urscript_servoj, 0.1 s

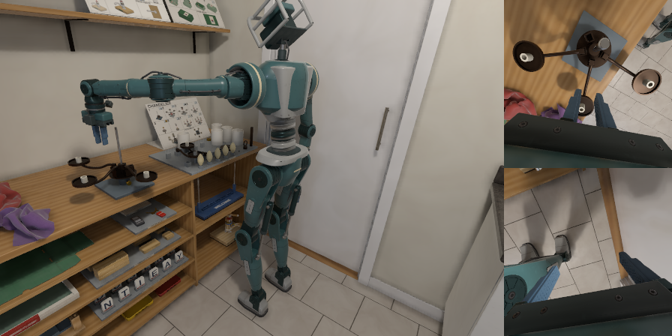R joints 1 27 -84 35 -156 9 60, 83 -329 482, 0 0 -100, 0 -100 0, 110. L joints 95 77 -102 57 -85 84 91, 414 651 1047, 2 0 -100, -93 -37 -2, 25. Torso joints 500. Base. Camera -727 1040 1421, 60 -69 -41, -74 -67 5
servoj([0.0220, 0.4650, -1.4613, 0.6058, -2.7140, 0.1620, 1.0461]) # right
rq_move(0) # right
servoj([1.6642, 1.3503, -1.7781, 0.9937, -1.4797, 1.4635, 1.5816]) # left
rq_move(197) # left
set_torso([0.500])
set_base([0.000, 0.000, 0.0000])

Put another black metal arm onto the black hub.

servoj([0.0229, 0.4652, -1.4634, 0.6059, -2.7116, 0.1621, 1.0455]) # right
servoj([1.7793, 1.3600, -1.7167, 1.0943, -1.5472, 1.6342, 1.5834]) # left
